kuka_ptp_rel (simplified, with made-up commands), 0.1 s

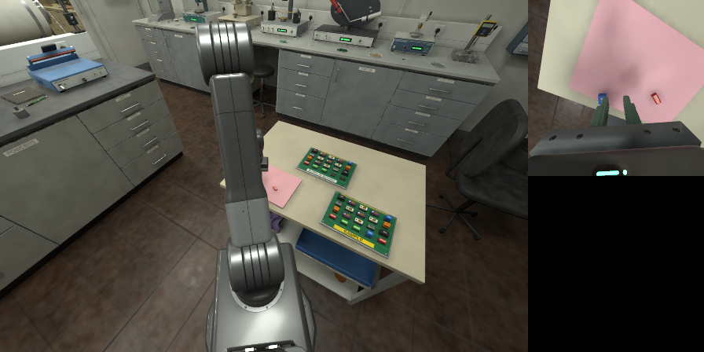R joints -6 45 102 -1 33 13, 490 -25 66, 0 -1 -100, -11 -99 1, 26. Torso joints 408. Base. Camera -90 -7 737, 66 -6 -75, -9 -100 0

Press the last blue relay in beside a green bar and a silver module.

PTP_REL {A1 -1.22, A2 0.47, A3 0.14, A4 0.05, A5 -0.52, A6 2.71}
